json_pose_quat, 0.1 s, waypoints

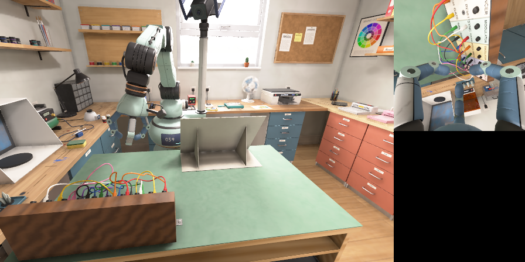R 606 -135 1097, 7 -26 -96, 68 -70 24, 41, tips 0 -28 132, 25 14 133, -24 14 132. Base. Camera 1140 12 1339, -92 13 -38, 13 99 1
{"arm": {"position": [0.606, -0.135, 1.097], "rotation": [0.135, 0.921, 0.366, -0.016], "gripper": 0.041, "thumb": [0.000, -0.028, 0.132], "index": [0.025, 0.014, 0.133], "middle": [-0.024, 0.014, 0.132]}, "base": [0.000, 0.000, 0.000]}

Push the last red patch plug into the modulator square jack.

{"done": true}
